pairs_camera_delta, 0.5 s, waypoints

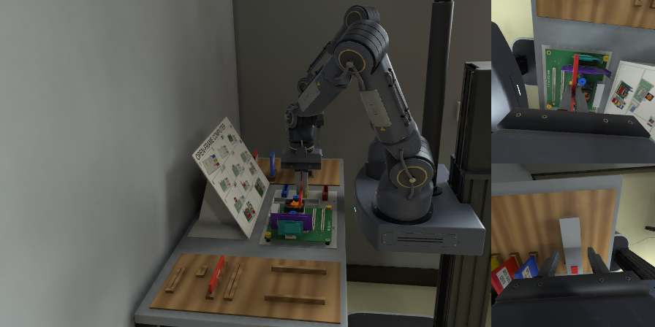R 250 -83 1802, 5 94 35, 99 0 -16, 56. L 161 77 1321, 5 94 34, -98 -2 19, 6. Base. Camera 679, -5 -94 -35

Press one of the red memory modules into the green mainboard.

R: position x=+0 y=+0 z=+0 | L: position x=+43 y=+22 z=+60 rotation rx=+0.2 ry=+0.0 rz=-0.2 grip=-6
